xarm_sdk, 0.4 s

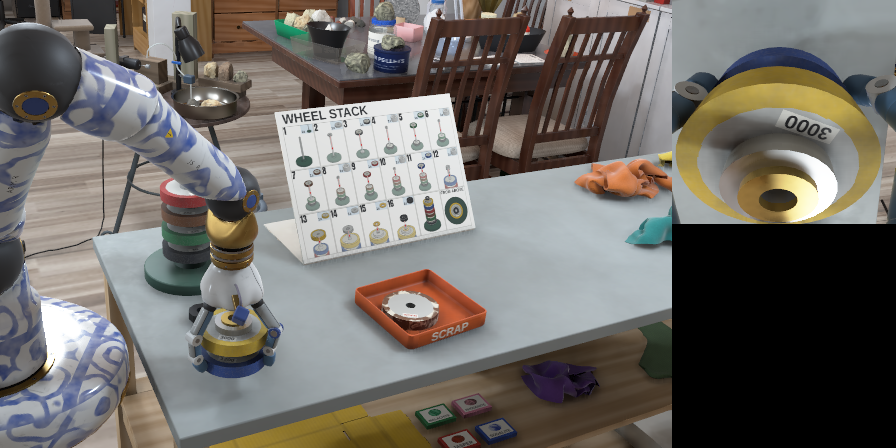R 381 60 61, -1 0 -100, -96 29 1, 93, tips 0 -58 147, 46 26 146, -46 26 146. Base. Camera 477 -881 732, 4 90 -44, 100 -2 6
arm.set_servo_cartesian([381.5, 59.9, 60.8, 179.6, 0.1, -106.8])
arm.set_gripper_position(556)
arm.move_thumb(0.0, -57.5, 146.9)
arm.move_index(46.3, 25.7, 146.4)
arm.move_middle(-46.4, 25.6, 146.5)
base.move(0.0, 0.0, 0.0)

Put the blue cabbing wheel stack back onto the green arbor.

arm.set_servo_cartesian([379.3, 67.6, 74.4, 179.5, 0.1, -106.8])
arm.set_gripper_position(466)
arm.move_thumb(0.0, -43.3, 146.9)
arm.move_index(26.3, 14.7, 143.4)
arm.move_middle(-26.4, 14.5, 143.5)
base.move(0.0, 0.1, 0.0)
